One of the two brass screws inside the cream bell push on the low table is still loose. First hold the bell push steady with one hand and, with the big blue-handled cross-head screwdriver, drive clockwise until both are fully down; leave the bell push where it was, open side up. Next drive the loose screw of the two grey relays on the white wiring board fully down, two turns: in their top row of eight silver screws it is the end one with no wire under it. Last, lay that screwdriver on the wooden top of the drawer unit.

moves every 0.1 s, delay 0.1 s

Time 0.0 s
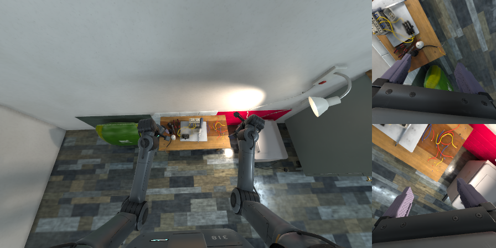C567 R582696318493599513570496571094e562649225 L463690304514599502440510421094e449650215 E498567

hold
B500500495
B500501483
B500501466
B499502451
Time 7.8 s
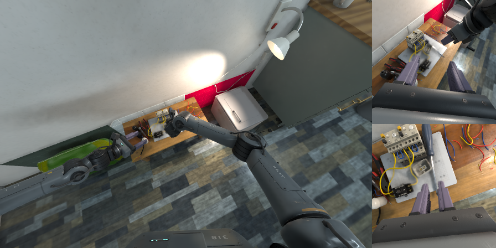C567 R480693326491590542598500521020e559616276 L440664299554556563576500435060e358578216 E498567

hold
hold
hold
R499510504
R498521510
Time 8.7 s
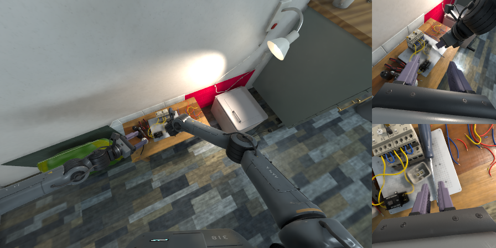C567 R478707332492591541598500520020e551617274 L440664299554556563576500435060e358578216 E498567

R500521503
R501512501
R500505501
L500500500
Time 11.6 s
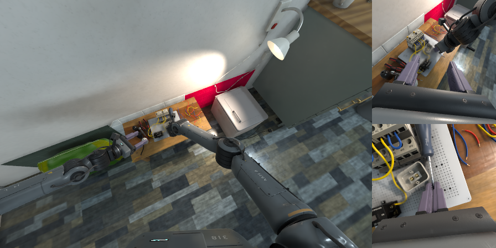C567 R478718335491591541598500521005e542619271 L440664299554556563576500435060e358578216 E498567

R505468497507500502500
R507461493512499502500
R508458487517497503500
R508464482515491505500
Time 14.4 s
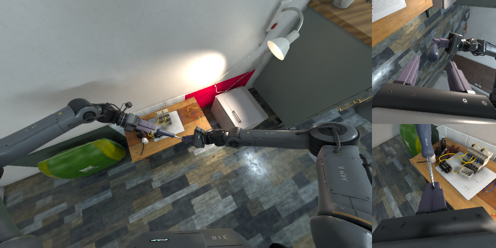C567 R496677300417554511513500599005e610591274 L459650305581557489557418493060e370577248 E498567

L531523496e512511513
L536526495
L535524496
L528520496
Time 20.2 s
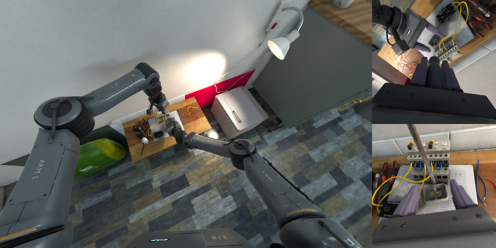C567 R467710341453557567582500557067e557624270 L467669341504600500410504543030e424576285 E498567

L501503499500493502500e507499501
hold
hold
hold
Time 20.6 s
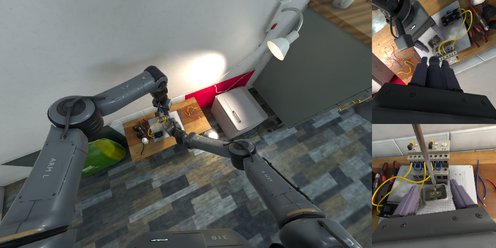C567 R467710340453557567582500557067e557624270 L468671341500600500404500529030e428576286 E498567

hold
hold
R498503502500501500500
R497507504 L500500500500499500500
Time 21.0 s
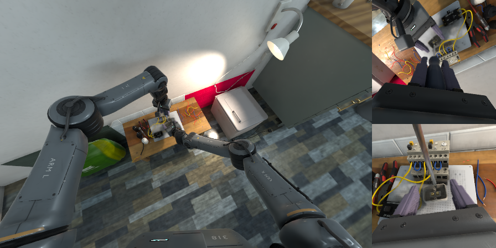C567 R467710340453557567582500557067e557624270 L468671341500600500404500529030e428576286 E498567

R497511503500501500500
R499514502
R499512501500501500500
R500507500
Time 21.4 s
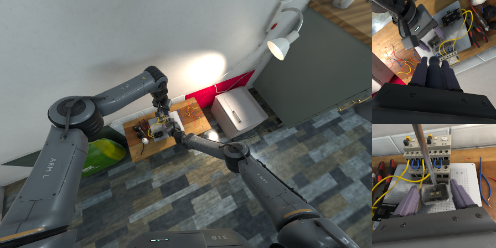C567 R466714342454557568583500556067e551626267 L468671341500600500404500528030e428576286 E498567

R501504500
hold
hold
hold
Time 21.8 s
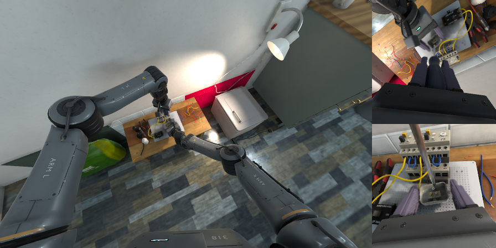C567 R466716342454557568583500555066e548627265 L468671341500600500404500528030e428576286 E498567

R500501498500500499460
R500501498500500499460
R501501499500499500460
R501502499
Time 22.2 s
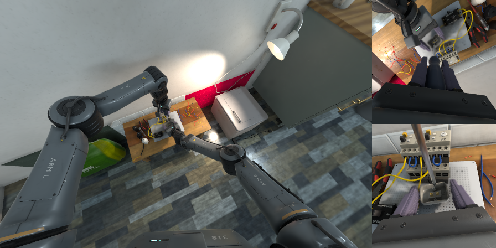C567 R466716342454557569583500555066e548627265 L468671341500600500404500528030e428576286 E498567

R501501499500500499460
R501501499499500499490
R501500500499500499490
R501499500500500499490
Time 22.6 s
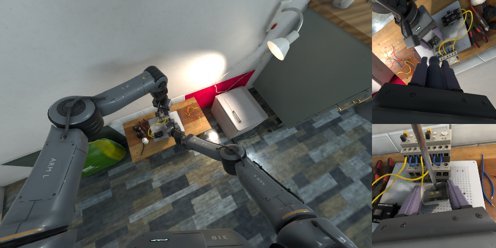C567 R466716342454557568583501556055e548627265 L468671341500600500404500528030e428576286 E498567

R501499500
R501499500
hold
hold
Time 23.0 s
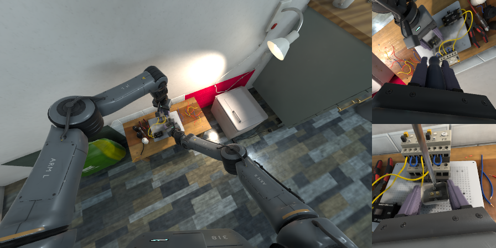C567 R466716342454557568583500556055e549626266 L468671341500600500404500528030e428576286 E498567

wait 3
L502503498
L504507497
L503509498
L501510500
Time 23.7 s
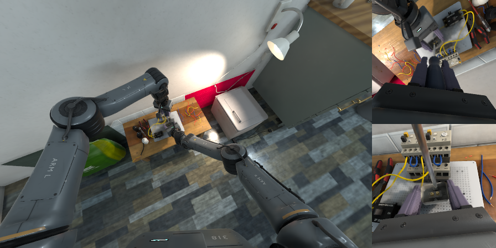C567 R466716342454557568583500556055e549626266 L469674340500600500404500528030e429577286 E498567

L500510501
L499509500500501500500
R500499501 L499507500500506500500
R500496501 L499506500500514500500
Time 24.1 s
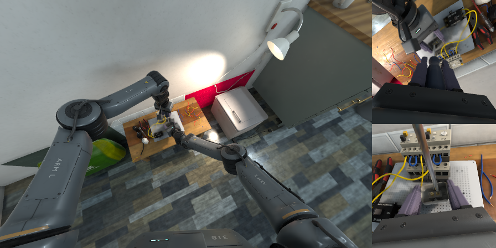C567 R466716342454558568583500556055e549626266 L469677340500600500405500530030e430579285 E498567

R500495500 L500506499500530500500
L500506498500546501500
L500506498499553501500e508489501
L499506498499554500500e508488503
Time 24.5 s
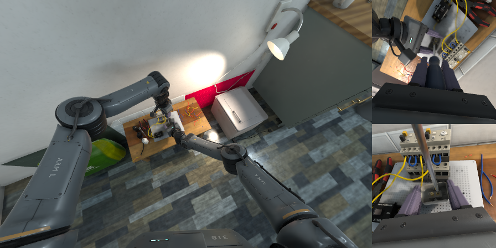C567 R466716342455558568583500556055e549626266 L469677340500600500432500573030e431577286 E498567

L499506498499555500500e508488502
L499507498499555501500e509493501
L500507498499555501500e509497501
L499507498499555500500e504501501
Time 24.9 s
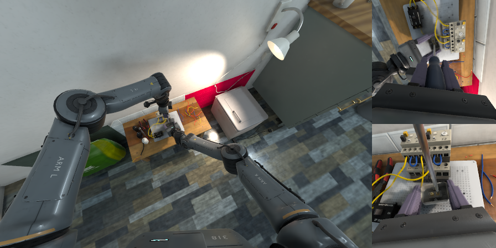C567 R466715342454558568583500556055e549626266 L469677341499600499507502600030e434571287 E498567

L499507497499555500500e501503500
L498507497499554501500e502506501
L498507498499555501500e502506500
L499508498499555501500e503504501
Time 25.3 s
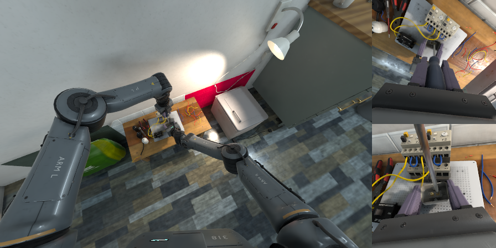C567 R466715342454558567583500556055e550626266 L469676341498600499578502563030e435570287 E498567

L498508498499555501500e502502500
L498507498499555501500e501502500
L498507498499554501500e499506500
L498508498499554501500e500507501
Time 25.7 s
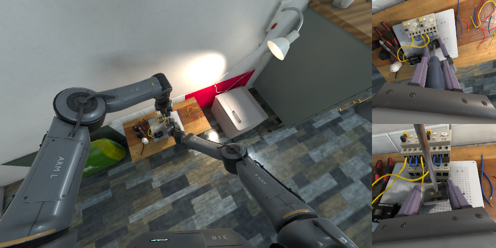C567 R466715342454558567583500556055e549626266 L469676341498600500599502485030e435570287 E498567

L498508499499555501500e501502499
L498507499499555501500e501500499
L498507499500555501500e499503501
L498508499500555501500e498504500
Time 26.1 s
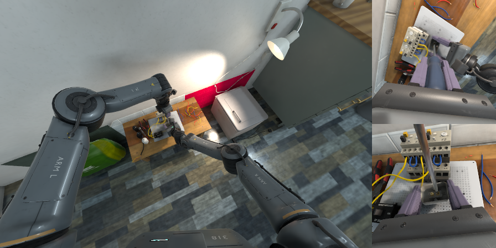C567 R466715342454558568583500556055e549626266 L469677341498600501557502418030e435569287 E498567

L498508499500554501500e498504500
L499507499500554501500e500501501
L499507499500555501500e503496501
L499508499500551501500
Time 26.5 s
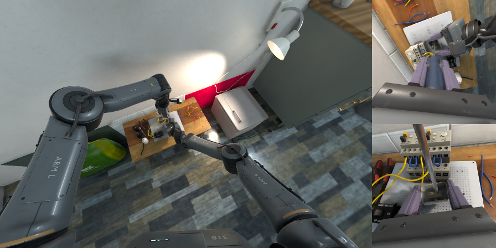C567 R466715342455558568583500556055e549626266 L470676341499600501479501402030e434568287 E498567

L499507499500532501500
hold
hold
hold
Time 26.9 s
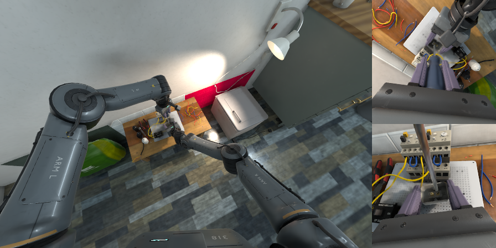C567 R466715342455558568583500556055e549626266 L470677341499600501444500417030e436566287 E498567

R500498500 L497503499501501499500
R500500500 L496499499501499498500
L497496499500492499500
L499493499500483500500
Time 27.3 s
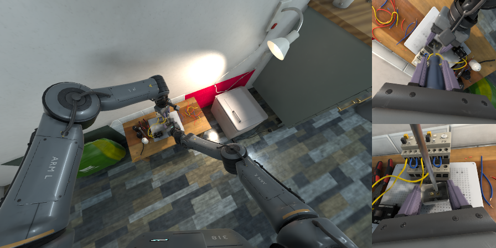C567 R466715342454557568583500556055e549626266 L469676341500600502445502416030e433565287 E498567

L500492500500466500500
L500494500500450500500
L499497500500442500500
L499499500500441500500
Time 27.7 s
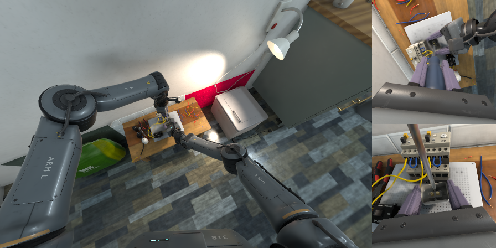C567 R466715342454557568583500556055e549626266 L469673340499600502501502400030e431567287 E498567

L500500499500442500500
L500500500500442500500
R501501499500500500500 L500500500500442500500
L500500499500442500500
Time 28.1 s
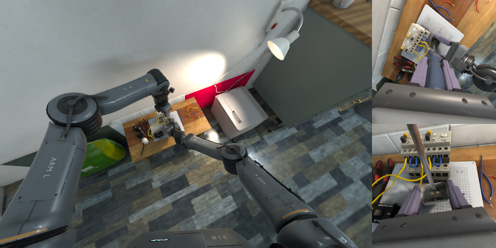C567 R466715342454557568583500556055e549626266 L468673340498600500578502438030e430573286 E498567

L500500499500442500500e500505499
L500500499500442500500e501500500
R500500500 L500499500500442500500e501499501
L501500500500441500500e500499499
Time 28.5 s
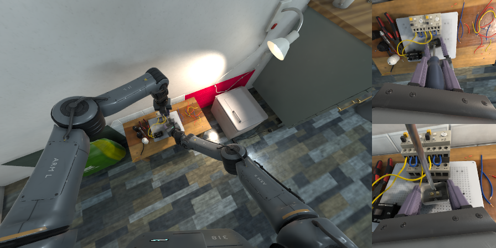C567 R466716342454557568583500556055e549626266 L468673340499600499598501521030e429577286 E498567

L501499500500441500500e500500500
L501500500500441500500e499501500
L500500500500442500500e498503500
L500499500500442500500e496504499
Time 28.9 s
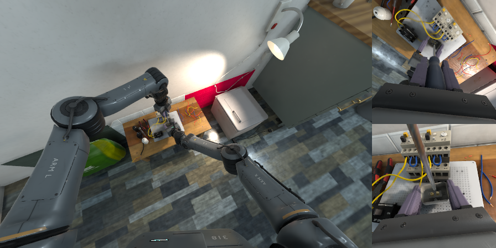C567 R466715342454557568583500556055e549626266 L469673340500600498545501589030e429576286 E498567

L500500500500441500500e497503500
L500501500500441500500
L501499500500442500500e497503499
L500500500499442500500
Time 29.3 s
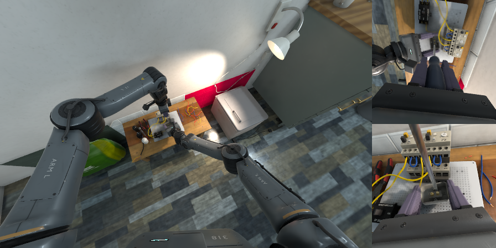C567 R466715342454557568583500556055e550626266 L469673340501600499459501591030e428578285 E498567

L500499501500442500500e498503499
L500501500500445500500
L500502500500466500500e499501500
L500505499500488500500
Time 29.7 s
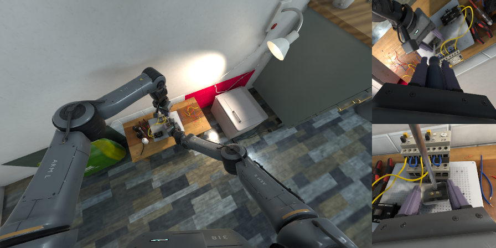C567 R466716342454557568583500556055e549626266 L469674340502600500405502532030e427581285 E498567

hold
L500501500
hold
hold
L501502501
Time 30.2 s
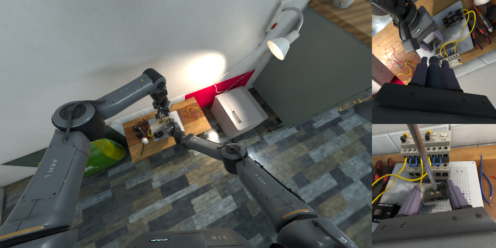C567 R466715342454557568583500556055e549626266 L469674340502600500404501528030e427581285 E498567

L501504501
L501505501
L500505500500501500500
R500499500 L500505500500506500500
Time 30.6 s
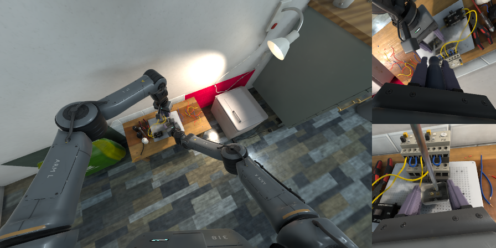C567 R466715342454557568583500556055e549626266 L469676341502600500404501529030e428582285 E498567

R499497500 L499504500500514500500
R499496500 L499504500500530500500
L500504499501546500500e503490503
L501504499501553500500e505487503
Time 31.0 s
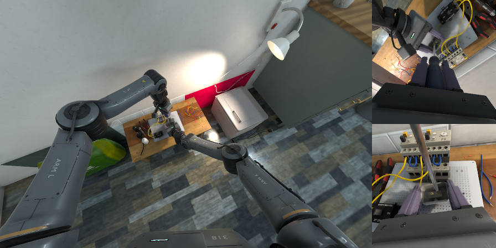C567 R466715342455558568583500556055e550626266 L469677341502600499419502558030e429581285 E498567

L500504499501554500500e506488503
L500504499500555500500
L500505498500555500500
L500505498500555500500
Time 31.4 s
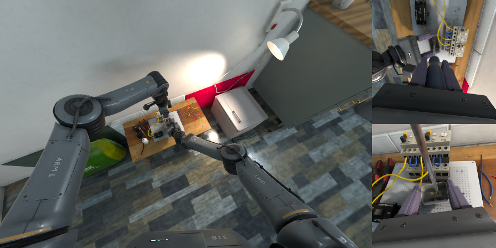C567 R466716342454558568583500556055e549626266 L469677341501600498497502600030e432574286 E498567

L500505498500555500500
L500505498500555500500
L500505498500555500500e504498500
L499505498500555500500e501502500
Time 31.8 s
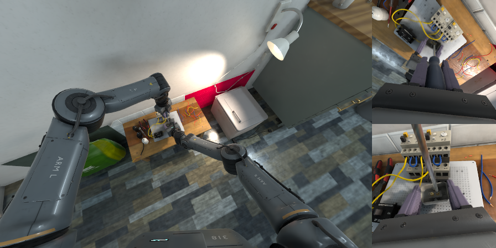C567 R466716342454558568583500556055e549626266 L469677341500600498564501577030e434570287 E498567

L499505498500554500500e499505500
L499505498500554500500e500503501
L499505499499555500500e503502500
L499505499499555500500e502502499
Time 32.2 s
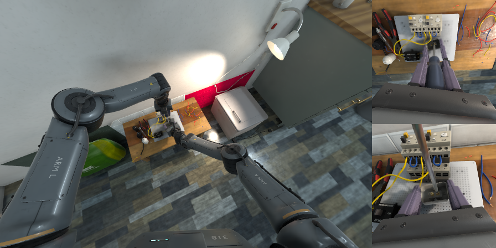C567 R466715342454558568583500556055e549626266 L469677341499600499600501506030e434570287 E498567

L499505499500555500500e499503500
L499505498500554500500e498503500
L498505498500554501500e499503500
L499505499500555501500e500502499
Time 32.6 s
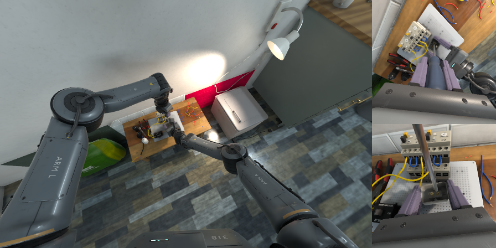C567 R466715342454558568583500556055e549626266 L469676341499600500573501431030e434569287 E498567

L499505499500555500500e498502500
L499505499500555500500e498502500
L499505499500554501500e502499500
L499505499501555501500e504492501
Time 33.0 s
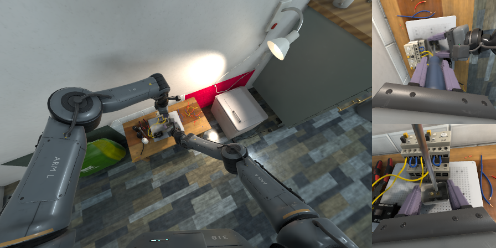C567 R466715342454558568583500556055e550626266 L469676341500600501499501400030e433569287 E498567

Re503499502 L499505499501551500500
L499505500500532501500
R500497500 L499505500500512501500
hold
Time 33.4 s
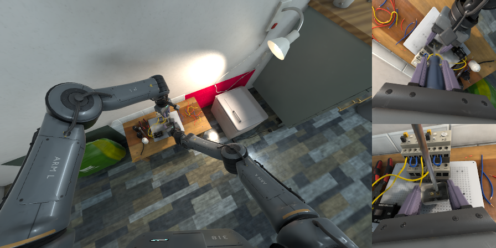C567 R466715342454558568583500556055e549626266 L469676341500600501444501417030e434565287 E498567

hold
R500499500 L499502498
R500500500 L499498498501499501500
R501501499 L500496499501492500500
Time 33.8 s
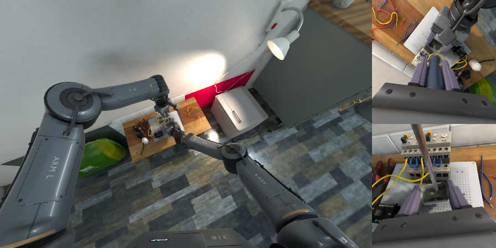C567 R466715342454557568583500556055e549626267 L469676341500600502443501418030e434565287 E498567

L500493500500482500500
R501503499 L500492500500465500500
L499494500500450500500
L499497500500444500500
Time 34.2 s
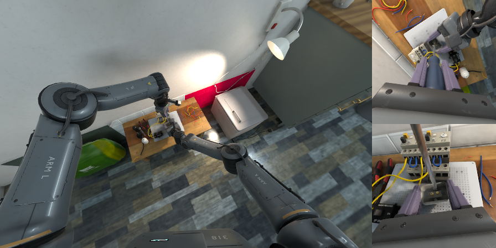C567 R466715342454557568583500556055e549626266 L469673341499600502480502402030e432565287 E498567

L500499500500442500500
L500500499500441500500
L500500500500442500500
L500500500500442500500
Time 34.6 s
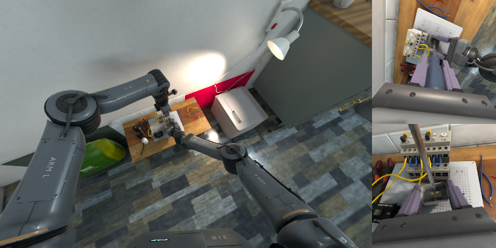C567 R466715342454557568583500556055e549626266 L469673340498600501563502422030e430571286 E498567

L500500499500442500500
L500500499500442500500e500507500
L500500500500441500500e501501500
L500499500500441500500e500500500
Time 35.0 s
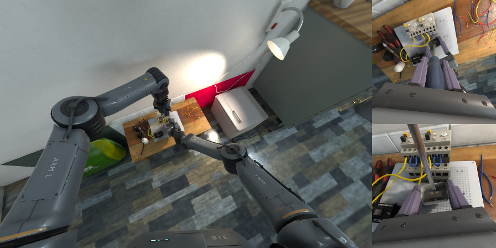C567 R466715342454557568583500556055e549626266 L469673340499600499600501499030e430576286 E498567

L500499500500442500500e499500500
L500500500500442500500e499502500
L500500500500441500500e499502500
L500500500500441500500e498501500
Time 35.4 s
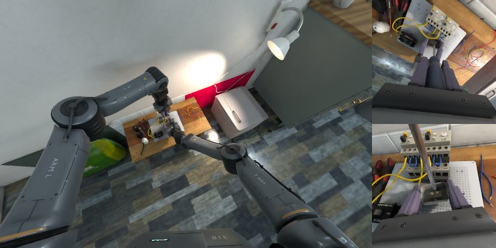C567 R466715342454557568583500556055e549626266 L469673340500600498564501577030e429577286 E498567

L501500500500442500500e497502499
L501500500500442500500
L500499500500442500500e496503499
L500500500500441500500
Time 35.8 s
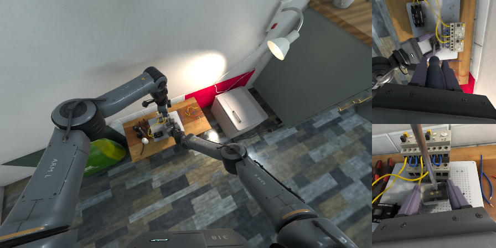C567 R466715342454557568583500556055e549626266 L469673340501600499480501598030e428579285 E498567

L500499501500441500500e498503499
L500500500500441500500
L500500500500446500500e498507499
L499503499500466500500
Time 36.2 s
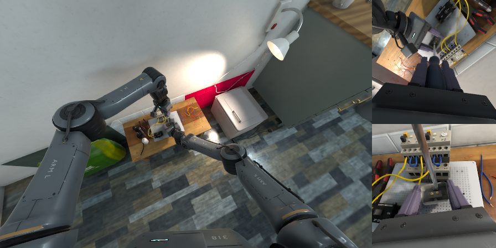C567 R466716342454557568583500556055e549626266 L469673340501600500412501547030e427581285 E498567

L500504500
hold
L501501500500500500500
hold
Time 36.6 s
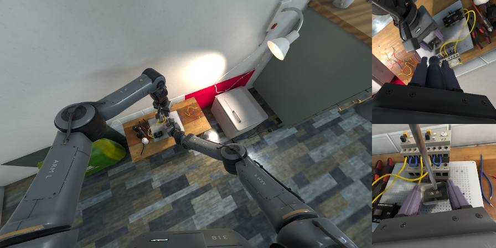C567 R466715342454557568583500556055e549626266 L469674340501600501404501529030e427583284 E498567

hold
L499502500
L499504500
L500505500
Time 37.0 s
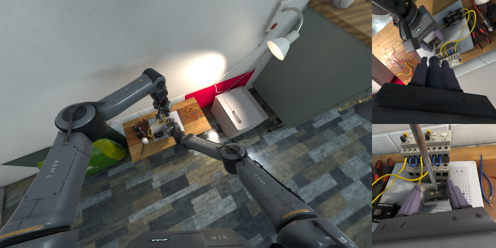C567 R466715342454557568583500556055e549626266 L469675340501600501404501529030e427583284 E498567

L500505501
R500498500 L500505501
R500497500 L500504500
R499495501 L500505500500500500500
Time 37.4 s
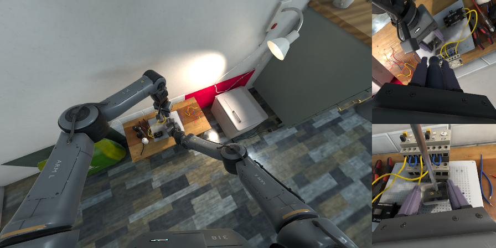C567 R466716342455558568583500556055e549626266 L469677341501600500404501529030e428584284 E498567

R499494501 L499507500500501500500
R499492501 L499509499500506500500
L499510499501514500500
R498491501 L499511498501531500500
